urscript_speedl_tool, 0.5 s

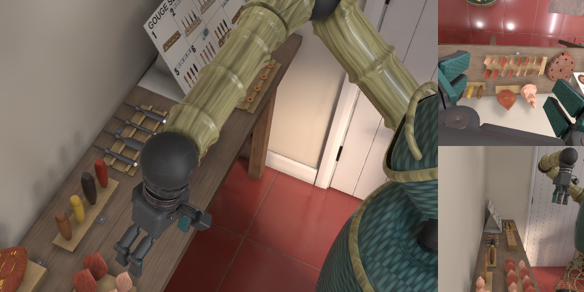R -81 1020 517, -14 98 -10, -61 -17 -77, 112. Base. Camera 1497, 3 81 58, 100 -3 0

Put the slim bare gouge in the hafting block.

speedl(in_tool([-0.230, -0.188, 0.059, -0.12, -0.12, -0.16]), a=5)
rq_move(0)
set_base([0.000, 0.000, 0.000])
